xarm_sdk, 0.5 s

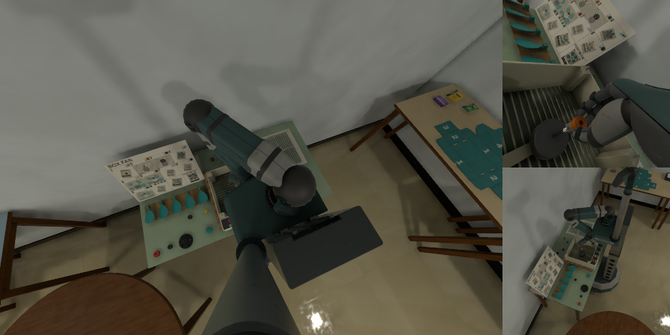R 259 135 882, 0 1 -100, 86 50 0, 14, tips 15 31 124, 24 62 126, 6 59 125. Base. Camera -8 152 1791, 34 -13 -93, -37 -93 0
arm.set_servo_cartesian([259.0, 135.0, 882.5, 179.8, -0.3, 120.3])
arm.set_gripper_position(127)
arm.move_thumb(14.9, 30.9, 124.4)
arm.move_index(24.2, 61.6, 125.8)
arm.move_middle(5.9, 59.0, 125.0)
base.move(0.0, 0.0, 0.0)

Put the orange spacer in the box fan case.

arm.set_servo_cartesian([259.0, 130.5, 879.9, 179.8, 0.1, 119.6])
arm.set_gripper_position(3)
arm.move_thumb(16.9, 47.7, 119.5)
arm.move_index(22.2, 50.6, 121.8)
arm.move_middle(5.7, 52.6, 122.2)
base.move(-0.1, 0.0, 0.0)
